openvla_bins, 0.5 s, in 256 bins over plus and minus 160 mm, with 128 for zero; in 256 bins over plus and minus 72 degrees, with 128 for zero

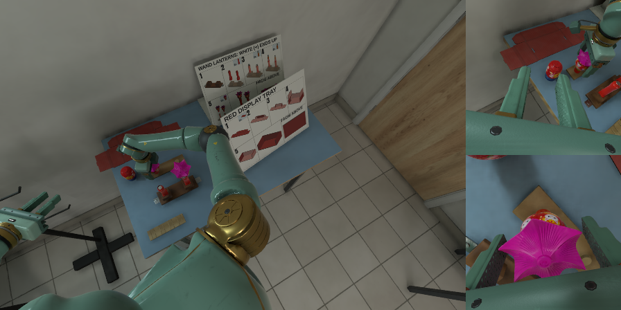R -336 51 991, -2 40 92, 2 -92 40, 84. L -536 127 691, 16 -53 83, 98 20 -6, 30. Base. Camera 997, 3 -41 -91

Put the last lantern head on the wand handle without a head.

128 128 128 129 128 128 117 128 128 128 128 128 128 69 128 128 128
